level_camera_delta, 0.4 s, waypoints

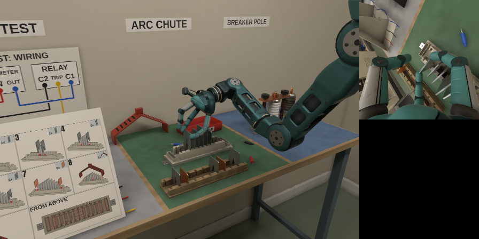R 16 387 851, -58 74 -33, 65 67 36, 50, tips 0 -28 150, 31 18 152, -30 18 152. Base. Camera 1361, 0 38 93, 100 1 0

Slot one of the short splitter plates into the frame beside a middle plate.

R501519500500500500485t500499500i491495497m508495497 B500500500
